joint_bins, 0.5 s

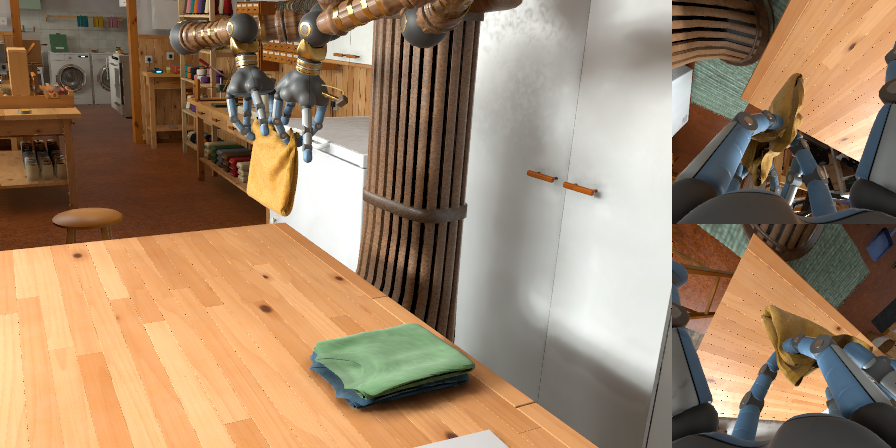R joints 33 81 -89 129 84 -82 21, 469 32 1147, -3 24 -97, 27 94 22, 195, tips 0 -142 158, 12 -1 176, 0 120 173, -12 1 175. L joints 69 105 -101 143 93 -55 -35, 446 193 1158, 4 -28 -96, 29 92 -25, 195, tips 0 151 152, 13 -1 178, 0 -121 173, -10 1 176. Torso joints 473. Base. Camera 1272 1673 1440, -52 -80 -28, -84 54 3

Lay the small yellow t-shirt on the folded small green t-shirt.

128 128 128 128 128 128 128 255 128 128 128 128 128 128 128 128 128 128 128 128 128 128 128 128 128 128 128 255 128 128 128 128 128 128 128 128 128 128 128 128 128 128 131 128
